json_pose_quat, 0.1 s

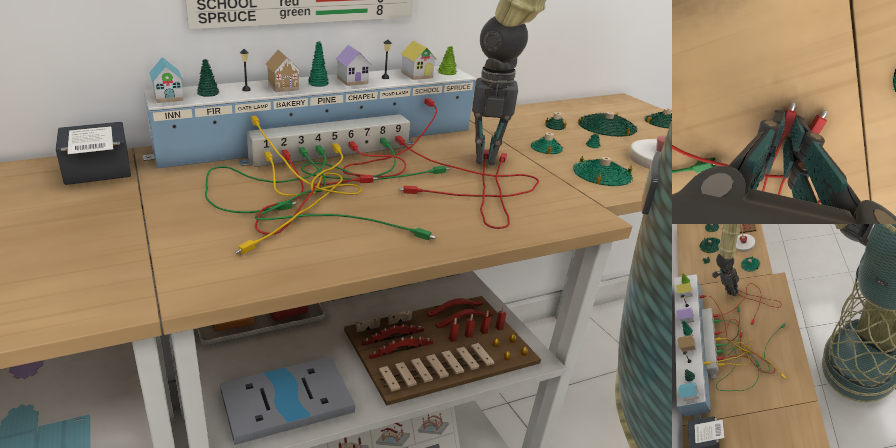R 473 -681 822, -1 0 -100, -96 -26 1, 11. Camera 226 452 1299, 40 -76 -51, -88 -48 2
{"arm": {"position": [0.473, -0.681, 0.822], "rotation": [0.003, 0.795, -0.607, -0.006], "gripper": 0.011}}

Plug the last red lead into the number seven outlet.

{"arm": {"position": [0.475, -0.679, 0.853], "rotation": [0.003, 0.808, -0.589, -0.006], "gripper": 0.000}}
